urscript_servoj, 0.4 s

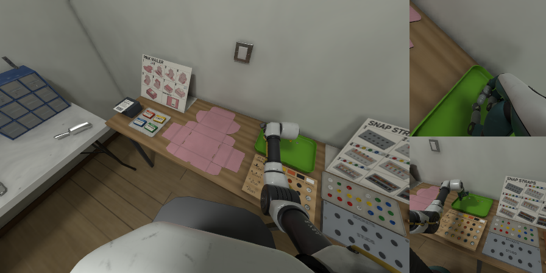R joints 31 2 66 -4 -59 10, 616 -267 839, 1 0 -100, 99 -16 1, 6, tips 18 32 106, 18 61 108, 6 45 65, -10 41 59, -22 41 53. Torso joints 404. Base. Camera 70 12 1498, 58 12 -80, 20 -98 0
servoj([0.5371, 0.0432, 1.1536, -0.0628, -1.0347, 0.1659])
rq_move(240)
set_thumb([0.018, 0.032, 0.106])
set_index([0.018, 0.061, 0.108])
set_middle([0.006, 0.045, 0.065])
set_ring([-0.010, 0.041, 0.059])
set_little([-0.022, 0.041, 0.053])
set_torso([0.404])
set_base([0.000, 0.000, 0.0000])

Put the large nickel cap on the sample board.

servoj([0.1990, 0.0960, 1.6577, 0.0498, -1.1986, 0.0875])
rq_move(255)
set_thumb([0.018, 0.036, 0.104])
set_index([0.019, 0.056, 0.106])
set_middle([0.006, 0.045, 0.063])
set_ring([-0.010, 0.042, 0.057])
set_little([-0.022, 0.041, 0.051])
